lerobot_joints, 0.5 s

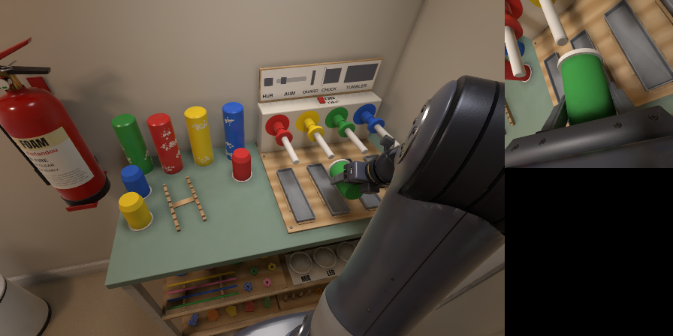R joints 46 19 105 42 46 -59, 427 -223 123, 54 13 -83, -16 -96 -25, 63. Torso joints 407. Base. Head -12 44. Camera 21 136 637, 70 -15 -69, -21 -98 0
{"j1.pos": 45.7, "j2.pos": 18.6, "j3.pos": 104.5, "j4.pos": 41.5, "j5.pos": 46.3, "j6.pos": -59.0, "grip.pos": 58, "t1.pos": 407.1, "forward.pos": 0.0, "left.pos": 0.0, "turn_left.pos": 0.0, "pan.pos": -12.1, "tilt.pos": 44.0}

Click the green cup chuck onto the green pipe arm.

{"j1.pos": 53.4, "j2.pos": 26.9, "j3.pos": 94.0, "j4.pos": 47.3, "j5.pos": 44.2, "j6.pos": -82.9, "grip.pos": 49, "t1.pos": 407.1, "forward.pos": 0.2, "left.pos": 0.0, "turn_left.pos": 0.0, "pan.pos": -12.0, "tilt.pos": 44.0}
